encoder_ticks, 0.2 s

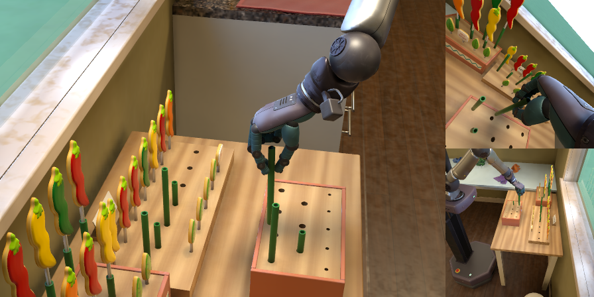R joints -10 47 46 108 81 -46 -71, 461 328 244, 0 -1 -100, 98 18 0, 4, tips 14 35 124, 24 56 126, 6 53 125, -10 41 61, -21 39 56. Torso joints 821. Base. Camera 250 1181 863, 28 -78 -56, -94 -34 2
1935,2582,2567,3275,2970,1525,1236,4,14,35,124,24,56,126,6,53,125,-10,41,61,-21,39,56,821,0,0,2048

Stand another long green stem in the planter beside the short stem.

1927,2589,2561,3289,2947,1521,1267,0,15,39,123,23,54,125,6,52,125,-10,41,61,-21,39,56,821,0,0,2048
